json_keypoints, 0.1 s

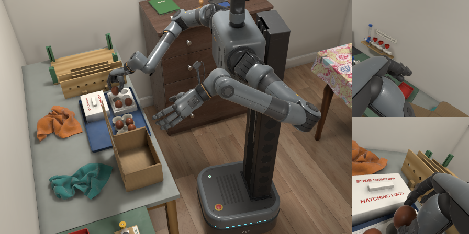R 620 -246 114, 25 15 -96, 78 -62 11, 22, tips 16 19 124, 25 69 125, 6 45 63, -14 43 56. L 418 396 486, 68 -45 -57, -56 -83 -1, 96, tips 17 13 122, 29 -106 123, 6 -107 125, -18 -107 121. Base. Camera 496 1480 1456, -8 -73 -68, -98 16 -6
{"right": {"points": [589.4, -263.7, 229.1, 603.6, -232.8, 112.1, 636.2, -258.5, 116.7], "thumb": [16.1, 18.6, 123.6], "index": [25.5, 68.6, 124.7], "middle": [5.6, 44.9, 63.3], "ring": [-13.6, 43.3, 56.1]}, "left": {"points": [336.1, 449.9, 554.7, 385.9, 347.5, 485.4, 450.5, 443.8, 486.5], "thumb": [16.9, 12.6, 122.0], "index": [29.1, -106.0, 123.5], "middle": [5.6, -106.9, 124.6], "ring": [-18.0, -107.0, 121.0]}, "base": [0.0, 0.0, 0.000]}

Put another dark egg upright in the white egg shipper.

{"right": {"points": [589.4, -263.6, 223.9, 609.8, -237.5, 107.8, 630.2, -253.7, 110.7], "thumb": [17.9, 29.6, 121.8], "index": [24.6, 58.5, 122.4], "middle": [5.6, 44.5, 63.6], "ring": [-13.4, 43.4, 56.1]}, "left": {"points": [335.8, 449.6, 554.8, 385.5, 347.2, 485.5, 450.2, 443.5, 486.7]}}
